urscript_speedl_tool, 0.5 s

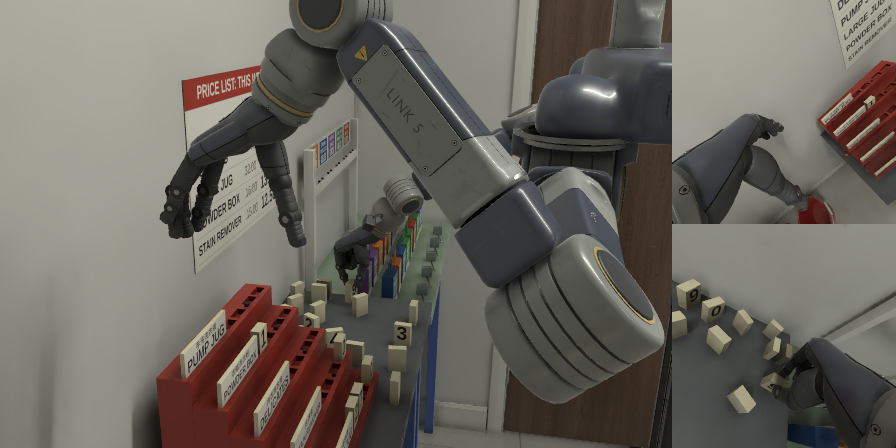R 33 552 1364, 0 100 0, -87 0 50, 3, tips 15 33 125, 16 57 126, 6 43 72, -10 40 63, -21 39 57. L -93 199 629, 0 100 0, 92 0 -39, 96, tips 15 12 123, 21 -106 124, 4 -106 125, -13 -107 122, -28 -104 102. Base. Camera 610, 0 30 96, 100 0 0

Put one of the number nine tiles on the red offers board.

speedl(in_tool([0.150, -0.095, -0.128, -0.01, 0.04, -0.11]), a=5) # right
rq_move(253) # right
set_thumb([0.000, -0.002, 0.001]) # right
set_index([0.000, 0.000, 0.000]) # right
set_middle([0.000, 0.000, -0.009]) # right
set_ring([0.000, 0.002, -0.009]) # right
set_little([-0.001, 0.003, -0.006]) # right
speedl(in_tool([0.000, 0.001, 0.000, 0.00, 0.00, 0.00]), a=5) # left
rq_move(0) # left
set_thumb([0.000, 0.000, 0.000]) # left
set_index([0.000, 0.000, 0.000]) # left
set_middle([0.000, 0.000, 0.000]) # left
set_ring([0.000, 0.000, 0.000]) # left
set_little([0.000, 0.000, 0.000]) # left
set_base([0.000, 0.000, 0.000])
